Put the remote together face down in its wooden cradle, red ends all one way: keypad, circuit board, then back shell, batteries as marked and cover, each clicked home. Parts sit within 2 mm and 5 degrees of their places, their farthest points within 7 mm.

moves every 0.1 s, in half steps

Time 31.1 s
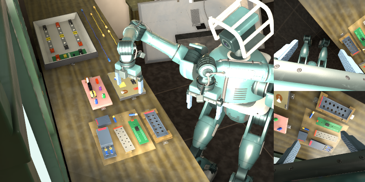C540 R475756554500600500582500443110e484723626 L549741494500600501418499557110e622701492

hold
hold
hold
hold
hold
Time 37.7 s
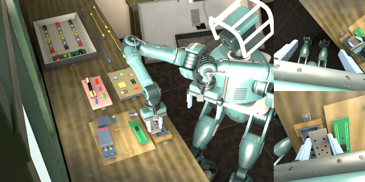C540 R502804533503600494406501465045e477734607 L549741495500600501418499557110e622701492

R531506513e504490498
R529510512500502500500e503490497
R521512510e502496494
R512516505e498504496
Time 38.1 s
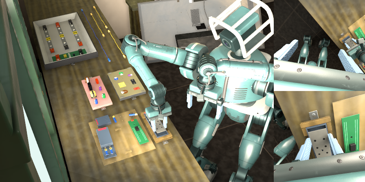C540 R507806535502600494406500466045e477732606 L549741495500600501418499557110e622700492

R506516502e496512499
R502514501e495518496
R499510502e496516499
R498508499e496514499
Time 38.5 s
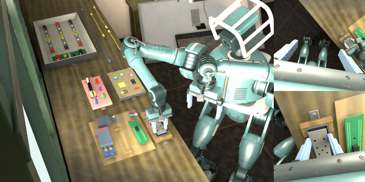C540 R507809535503600494406500466045e476735606 L549741495500600501418499557110e622701492

Re498508499
hold
hold
hold
R500500500499500502510
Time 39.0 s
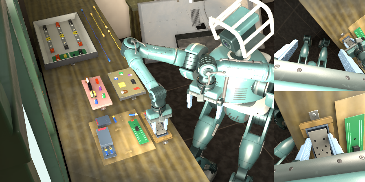C540 R507810535503600494406500466045e476736606 L549741495500600501418499557110e622701492

R500500500499500502508
R500500500500500500500
hold
hold
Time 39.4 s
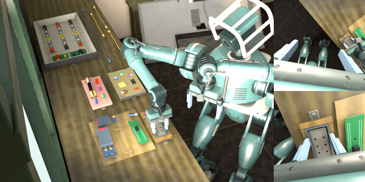C540 R507810535502600494406500466053e476736606 L549741495500600501418499557110e622701492

hold
R500488500
R497476500
R485462503502500501500
R469458508
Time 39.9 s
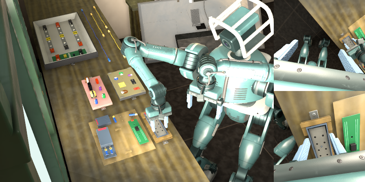C540 R506805535502600494406500466053e476735607 L549741495500600501418499557110e622701492

R440464515504498501500
R418480519506498502474
R405492521507498501500
R408500521506498502500
